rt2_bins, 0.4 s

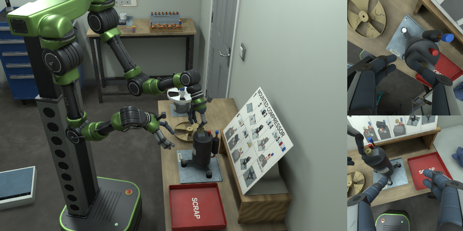R 519 -221 1101, 71 7 -71, 9 -100 0, 75, tips 0 -47 145, 12 46 147, -12 46 147. L 617 -45 1064, 0 0 -100, 70 -71 0, 31, tips 0 22 144, 12 -26 146, -12 -26 146. Base. Camera 725 -1292 2017, -14 80 -59, 98 18 1

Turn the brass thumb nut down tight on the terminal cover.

0 127 129 129 128 128 128 101 128 128 128 128 128 128 128 128 128 141 110 127 130 130 129 202 128 129 129 128 129 128 128 130 128 128 128 128
